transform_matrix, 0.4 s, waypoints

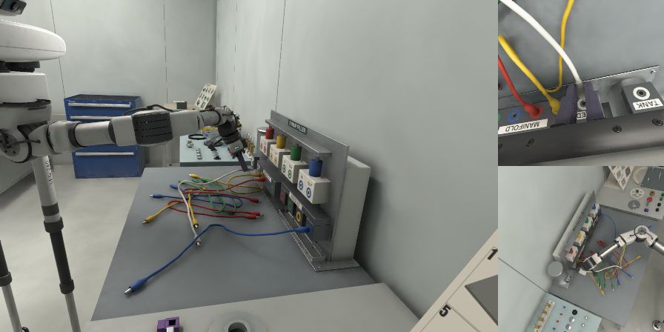R 791 388 872, 40 13 -91, -34 94 -1, 13. Base. Camera 926 -680 1240, -10 94 -32, 99 13 5
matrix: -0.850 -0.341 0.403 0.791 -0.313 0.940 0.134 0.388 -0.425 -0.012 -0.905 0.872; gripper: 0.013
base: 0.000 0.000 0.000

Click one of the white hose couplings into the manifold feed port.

matrix: -0.849 -0.341 0.404 0.794 -0.313 0.940 0.135 0.388 -0.426 -0.012 -0.905 0.867; gripper: 0.000
